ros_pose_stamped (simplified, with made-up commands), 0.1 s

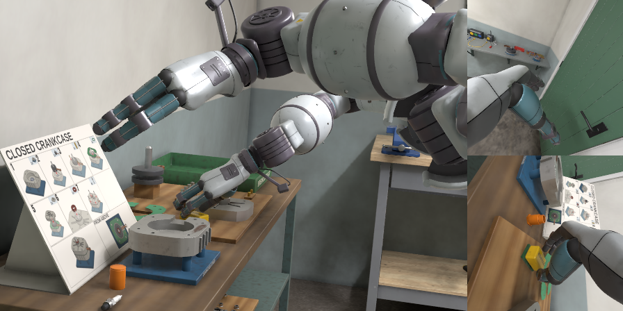R 640 -199 923, 63 -33 -70, 47 88 1, 49, tips 22 24 153, 30 93 155, 6 95 154. L 531 590 1238, 79 5 -61, 9 -100 3, 119, tips 21 14 152, 30 -130 154, 6 -130 154. Base. Camera 157 1553 1380, 22 -96 -17, -97 -23 7
right_pose: {position: {x: 0.6396, y: -0.1988, z: 0.9226}, orientation: {x: 0.226, y: 0.893, z: -0.092, w: 0.377}}
right_gripper: {position: 0.0494}
right_thumb: {thumb_x: 0.0218, thumb_y: 0.0245, thumb_z: 0.1528}
right_index: {index_x: 0.0297, index_y: 0.0934, index_z: 0.1546}
right_middle: {middle_x: 0.0060, middle_y: 0.0951, middle_z: 0.1541}
left_pose: {position: {x: 0.5306, y: 0.5902, z: 1.2380}, orientation: {x: -0.896, y: -0.046, z: -0.442, w: 0.005}}
left_gripper: {position: 0.1190}
left_thumb: {thumb_x: 0.0214, thumb_y: 0.0135, thumb_z: 0.1519}
left_index: {index_x: 0.0299, index_y: -0.1296, index_z: 0.1536}
left_middle: {middle_x: 0.0058, middle_y: -0.1301, middle_z: 0.1545}
base: {forward: 0.0000, left: 0.0000, turn_left: 0.000}

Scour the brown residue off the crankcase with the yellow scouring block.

right_pose: {position: {x: 0.6397, y: -0.1988, z: 0.9227}, orientation: {x: 0.226, y: 0.893, z: -0.092, w: 0.377}}
right_gripper: {position: 0.0579}
right_thumb: {thumb_x: 0.0217, thumb_y: 0.0189, thumb_z: 0.1533}
right_index: {index_x: 0.0296, index_y: 0.0970, index_z: 0.1549}
right_middle: {middle_x: 0.0061, middle_y: 0.0964, middle_z: 0.1546}
left_pose: {position: {x: 0.5308, y: 0.5901, z: 1.2380}, orientation: {x: -0.896, y: -0.046, z: -0.442, w: 0.005}}
left_index: {index_x: 0.0299, index_y: -0.1295, index_z: 0.1536}
left_middle: {middle_x: 0.0058, middle_y: -0.1300, middle_z: 0.1545}
base: {forward: -0.0001, left: -0.0002, turn_left: 0.000}
